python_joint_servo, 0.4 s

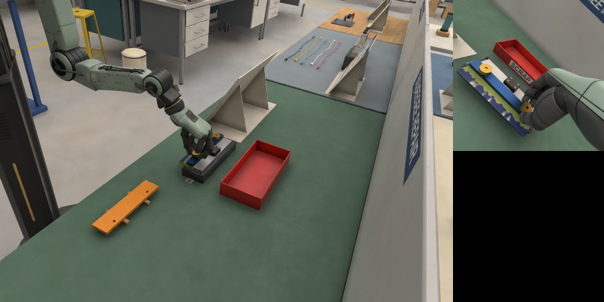R joints 48 1 99 5 -63 -8, 444 -352 75, 0 0 -100, 76 -65 0, 20, tips 19 35 148, 31 74 150, 8 75 149, -14 52 68. Torso joints 825. Base. Camera 118 -1179 712, 38 72 -57, 91 -41 10
arm.servo_j([0.839, 0.014, 1.730, 0.088, -1.106, -0.147])
arm.gripper.move(0.020)
arm.move_thumb(0.019, 0.035, 0.148)
arm.move_index(0.031, 0.074, 0.150)
arm.move_middle(0.008, 0.075, 0.149)
arm.move_ring(-0.014, 0.052, 0.068)
torso.move(0.825)
base.move(0.000, 0.000, 0.000)

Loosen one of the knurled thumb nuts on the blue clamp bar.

arm.servo_j([0.957, 0.092, 1.637, 0.428, -1.245, -0.754])
arm.gripper.move(0.005)
arm.move_thumb(0.019, 0.044, 0.146)
arm.move_index(0.030, 0.069, 0.148)
arm.move_middle(0.008, 0.070, 0.148)
